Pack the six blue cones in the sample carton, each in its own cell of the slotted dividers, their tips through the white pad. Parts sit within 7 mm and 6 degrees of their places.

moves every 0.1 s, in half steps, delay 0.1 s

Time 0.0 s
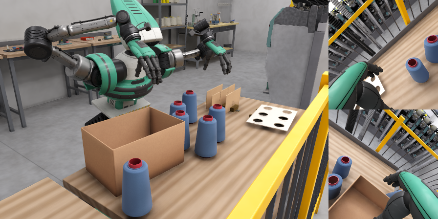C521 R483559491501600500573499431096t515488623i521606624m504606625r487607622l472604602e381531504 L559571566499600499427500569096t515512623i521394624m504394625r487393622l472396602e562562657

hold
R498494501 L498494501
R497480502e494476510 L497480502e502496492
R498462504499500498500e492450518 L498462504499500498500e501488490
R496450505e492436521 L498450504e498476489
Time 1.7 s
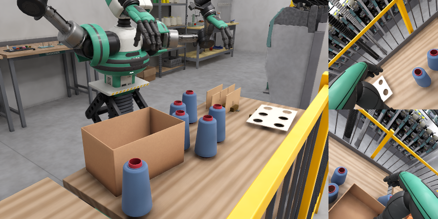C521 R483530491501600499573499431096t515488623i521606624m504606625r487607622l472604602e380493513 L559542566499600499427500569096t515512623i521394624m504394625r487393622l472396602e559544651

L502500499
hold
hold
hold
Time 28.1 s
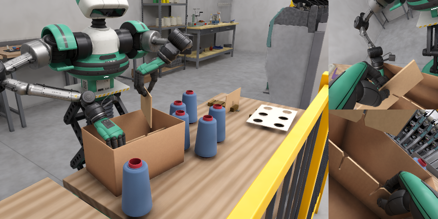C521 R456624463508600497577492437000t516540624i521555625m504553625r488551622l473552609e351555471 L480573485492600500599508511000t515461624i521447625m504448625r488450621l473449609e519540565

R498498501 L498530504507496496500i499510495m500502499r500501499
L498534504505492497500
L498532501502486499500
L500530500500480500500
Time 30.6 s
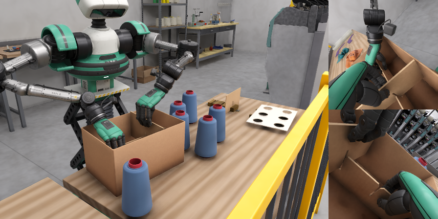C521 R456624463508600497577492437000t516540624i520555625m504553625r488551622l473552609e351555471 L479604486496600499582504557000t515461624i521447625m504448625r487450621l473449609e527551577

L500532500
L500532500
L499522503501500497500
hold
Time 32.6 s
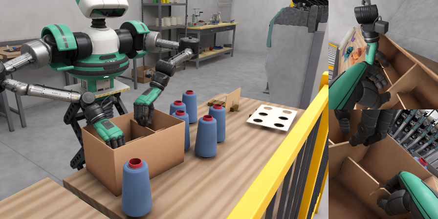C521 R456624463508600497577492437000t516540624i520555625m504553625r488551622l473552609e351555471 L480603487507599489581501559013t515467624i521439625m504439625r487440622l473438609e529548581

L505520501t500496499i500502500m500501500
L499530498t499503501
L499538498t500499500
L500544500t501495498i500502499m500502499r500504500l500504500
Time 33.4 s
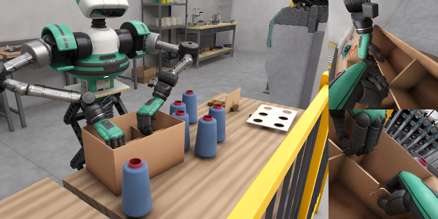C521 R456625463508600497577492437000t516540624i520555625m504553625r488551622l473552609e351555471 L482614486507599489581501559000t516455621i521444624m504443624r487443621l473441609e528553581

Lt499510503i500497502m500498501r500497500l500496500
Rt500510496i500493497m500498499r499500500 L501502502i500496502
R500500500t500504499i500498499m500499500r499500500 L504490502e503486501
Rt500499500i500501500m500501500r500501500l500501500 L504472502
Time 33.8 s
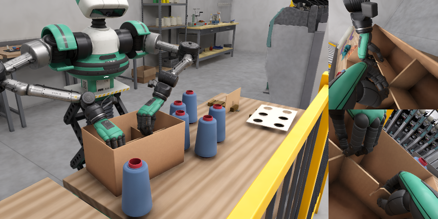C521 R456624463508600497577492437000t516540624i520555625m504553625r488551622l473552609e351555471 L482614486507599489581501559004t515461623i521443625m504442625r487442621l472440609e528553581

Rt500499500i500501500m500502500l500502500 L501446502i500499500
Rt500498500i500502500m500502500r501502500l500503500 L497428499i500501500
R498498501t500498500i500502500m500503500r500503500l500503500 L497422499500496500500
R498494501t500494500i500506500m500507500r500508500l501506500 L501426502498488501500t500504500i500498499m500497500r500497500l500497500e508460509
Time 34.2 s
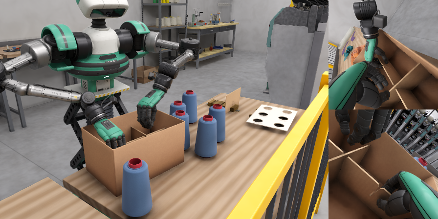C521 R456624463509600497577492437003t516538624i520557625m504555625r488552622l473554609e351555471 L482603486507599489581501559009t515465624i521440626m504441625r487441622l472438609e529548582

R500476500t500492500i500508500m500509500r500509500l500512500 L515442517499476503500t500507500i500494499m500493500r500493500l500494500
R500456500i500506500m500508500r500508499l500510500 L529460534499468503500i500494500
R501436502t500495500r500507500l499509500 L546472554499466503500
R501422502 L560482571499466503500
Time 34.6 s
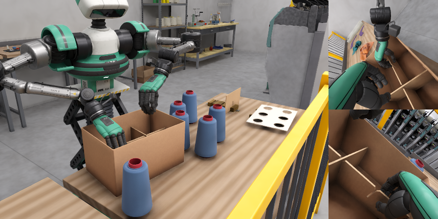C521 R456620463509600497577492437018t515531624i520564625m504563625r488561622l473564609e349554472 L485591490508599489570502571019t515470624i521436625m504436625r487435622l472433609e532541588

R501416502l500502500 L566492582499468503500e518490606
R500418500 L569500582499472503500e510494608
R502428499501494502500 L568504581499478503500e501502606
R503444498501486502500t499497500i501504500m500503500r500504500l500503500 L568508581502480503500e493508604
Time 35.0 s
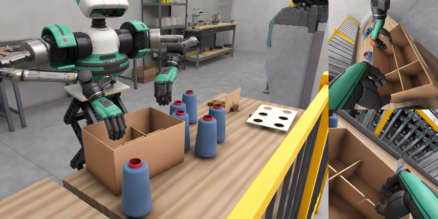C521 R456602463509600497577491437021t516528624i520565625m504565625r488565622l473568609e347548472 L499588507508599490551505586022t515472624i521435626m504434625r487434622l472432609e536538611

R507458489500476504500t499491500i501510500m500509500r500509500l500509500 L569510582501480502500e484508604
R511470482500468504500t500486500i500515500m500514500r500511500l500514500 L569512582501480502500e477506599
R520472475500464504500t500482500i500517500m500516500r500512500l500517500 L568514581501478502500
R527466463499464503500t500481500i500518500m500517500r500514500l500514499 L570512580501474502500
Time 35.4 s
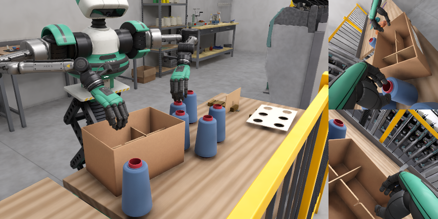C521 R457592461506600499587494451037t515521624i521573625m504573625r487573622l473576610e347546472 L514591525507599491537506593022t515472624i521435626m504434625r487434622l472432609e533540634

R535466452500464504500t500481500i500517500m500518500r500517500l500513497 L568514581502472503500
R539462445500464504500t500485500i500515500m500516500r500517500l500510496 L568512581502472503500
R546456436500464504500r500513500l500508497e564492474 L570512580501472502500
R551454429499466503500r500508499 L569514582501474502500
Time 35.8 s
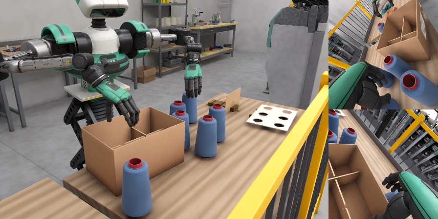C521 R464584451503600500597497476081t515499624i521595625m504595625r487592622l472594607e356546468 L529593543507599492517506598022t515472624i521435626m504434625r487434622l472432609e524542653

R549458432499472503500 L569514582499474503500
R542466441499476503500l500502499 L568512581499472503500
R529476458498484501500 L568512581501472502500
R517486474498492501500 L569512582501472502500e460504535
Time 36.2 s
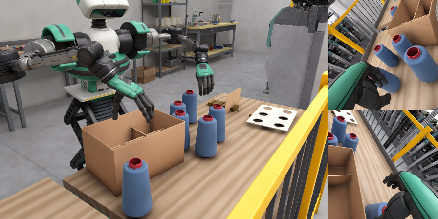C521 R475575437500600501600500498089t515495624i521599625m504599625r487600621l472598606e373544463 L545596560507600493496507600022t515472624i521435626m504434625r487434622l472432609e513542666

R506494487 L566512582499472503500e463510528
L568512581499472503500
R498500501499500498500 L568512581501472502500
L568512581501474502500
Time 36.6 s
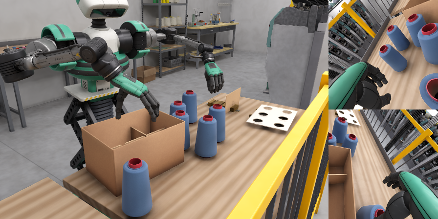C521 R477573434500600501600500502089t515495624i521599625m504599625r487600621l472600605e378543463 L560599578506600494475507596022t515472624i521435626m504434625r487434622l472432609e505543672

L568512581501474502500
L568514581499472503500
L568512581498472501500
L569512582500472500500e497508502
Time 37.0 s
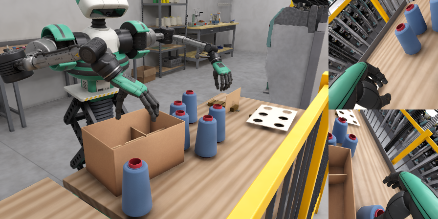C521 R477574434501600500600499502089t515495624i521599625m504599625r487600621l472600605e378544463 L575602596505600495455507589022t515472624i521435626m504434625r487434622l472432609e501542675

L569512582501472502500
L567512579501472502500
L565512576501474502500
L559512570501476502500
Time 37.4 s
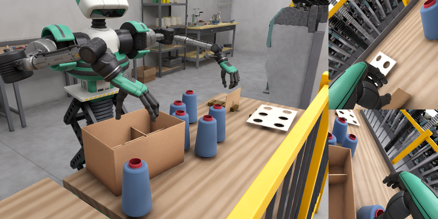C521 R477574434501600500600499502089t515495624i521599625m504599625r487600621l472600605e378544463 L590605614504600496437506578022t515472624i521435626m504434625r487434622l472432609e502543674

L542508552500482500500
L526504533500488500500
L517502520500494500500
L513500514500496500500
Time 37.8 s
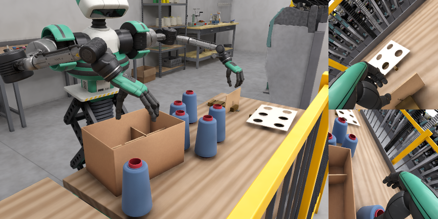C521 R477574434501600500600499502089t515495624i521599625m504599625r487600621l472600605e378544463 L600607626504600496427505568022t515472624i521435626m504434625r487434622l472432609e505543672

L507500508
hold
hold
hold
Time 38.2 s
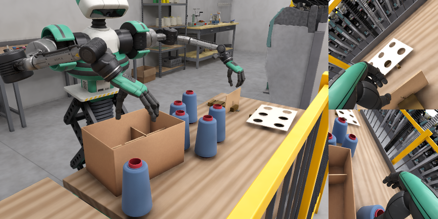C521 R477574434501600500600499502089t515495624i521599625m504599625r487600621l472600605e378544463 L602607628504600496426505567022t515472624i521435626m504434625r487434622l472432609e505543672

L499518498502498499500
L499538498t500498501i500503500m500502501r500503500l500503500
L500548500t500496500i500506500m500504500r500505500l500505500
L501548502t500495500m500505500l500506500
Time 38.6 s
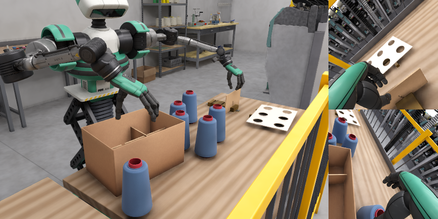C521 R477574434501600500600499502089t515495624i521599625m504599625r487600621l472600605e378544463 L602613628504600497425505566021t515471625i521436626m504435625r487435622l472434609e506543671

L499538503t500494500i500505500m500505500r500505500l500505500
L498526501t500499500i500501500m499500500
L499514498t501495499i500504499m500501500
L500504500t500498500i500501500m500502500
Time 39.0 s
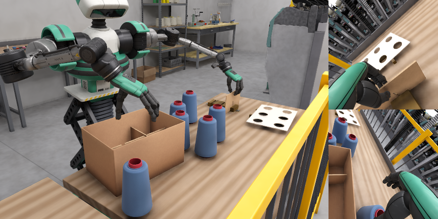C521 R477574434501600500600499502089t515495624i521599625m504599625r487600621l472600605e378544463 L601620628504600497425505566011t515466624i521441626m504439625r487441622l472440609e508544670

Lt500495499i500503499m500502500
Lt500500501i500501500m500502500r500502500l500503500
Lt500496500i500505500m500505500r500505500l500506500
hold
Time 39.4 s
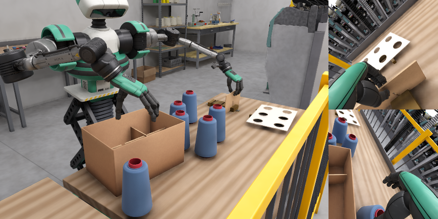C521 R477574434501600500600499502089t515495624i521599625m504599625r487600621l472600605e378544463 L601621628504600497425505566006t515463624i521444625m504441625r487442622l472441610e508544670

Lt500495500i500505500m500505500r500505500l500505500
Lt500499500i500502500r500505500
Lt500493497i500504498m500501499r500505500l500504500
Lt501486495i499507497m500502498
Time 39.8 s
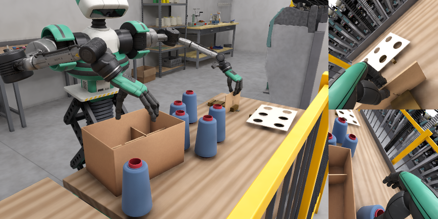C521 R477574434501600500600499502089t515495624i521599625m504599625r487600621l472600605e378544463 L601620628504600497425505566002t515463625i521446626m504446626r487448622l472447610e508544670

Lt502481493i499509496m500503498r501503499
Lt502483493r501503499
Lr501504498
Li500510497
hold
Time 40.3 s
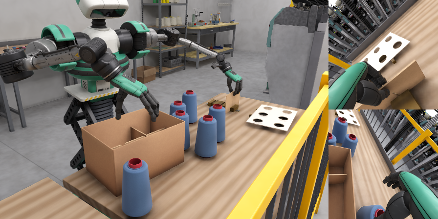C521 R477574434501600500600499502089t515495624i521599625m504599625r487600621l472600605e378544463 L601620628504600497425505566000t515461624i521446625m504447625r487449622l472449610e508544670

Lt501483494r501503499
hold
hold
L500480500
L500458500
